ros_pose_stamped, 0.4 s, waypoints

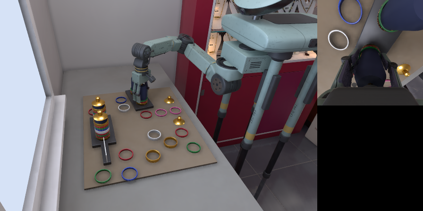R 625 -123 65, 0 0 -100, -82 -57 0, 58. Base. Camera 811 860 691, -23 -79 -56, -97 25 4
pose: {position: {x: 0.6247, y: -0.1228, z: 0.0647}, orientation: {x: -0.885, y: 0.465, z: 0.001, w: 0.000}}
gripper: {position: 0.0580}
base: {forward: 0.0000, left: 0.0000, turn_left: 0.000}

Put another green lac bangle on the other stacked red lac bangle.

pose: {position: {x: 0.6249, y: -0.1228, z: 0.0647}, orientation: {x: -0.886, y: 0.465, z: -0.001, w: 0.004}}
gripper: {position: 0.0692}
base: {forward: -0.0010, left: 0.0006, turn_left: 0.000}
